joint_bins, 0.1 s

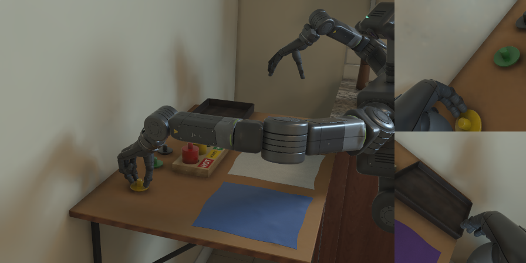R joints 117 56 -75 117 -94 89 -131, 454 -194 1084, 0 0 -100, 97 22 0, 96, tips 15 -12 123, 21 106 124, 4 106 125, -13 107 122, -28 104 102. L joints -52 109 54 71 109 -51 -13, 558 539 927, 0 0 -100, -99 12 0, 32, tips 15 -23 124, 23 -70 125, 6 -70 125, -10 -40 66, -22 -40 59. Torso joints 212. Base. Camera -210 1457 1531, 50 -79 -36, -84 -54 1

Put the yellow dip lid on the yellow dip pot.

128 128 128 128 128 128 128 255 128 128 128 128 128 128 128 128 128 128 128 128 128 128 128 128 128 128 128 128 128 128 74 128 126 128 128 130 128 128 130 128 128 128 128 128 128 128 128 128 128 128
